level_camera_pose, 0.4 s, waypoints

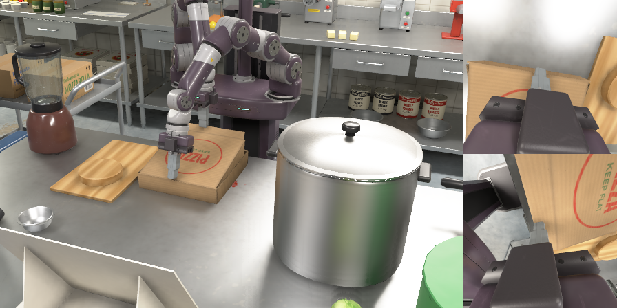R -89 701 1631, -3 100 -5, -37 -5 -93, 0. L -169 747 1350, -11 95 -29, -93 0 36, 0. Base. Camera 1681, 0 45 89, 100 -1 0
R478675658497600495463495407000 L458687588489595471407500536000 B500500500

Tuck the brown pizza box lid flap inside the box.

R479690661498600495463495407000 L458688587
